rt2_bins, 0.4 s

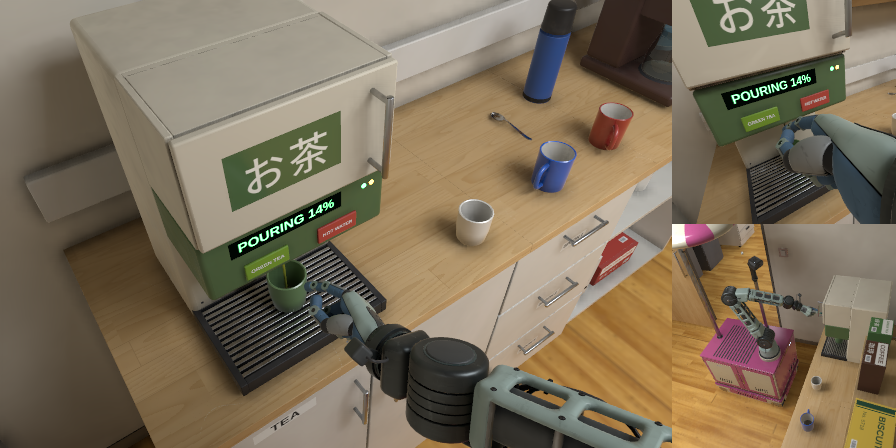R 653 65 235, 59 57 -57, 74 -66 11, 0, tips 28 65 79, 24 92 102, 4 34 54, -8 31 50, -18 32 46. Camera 303 262 823, 58 -40 -71, -58 -82 -1

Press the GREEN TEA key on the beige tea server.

0 101 109 123 128 128 128 255 128 128 128 128 128 128 128 128 128 128 128 128 128 128 128
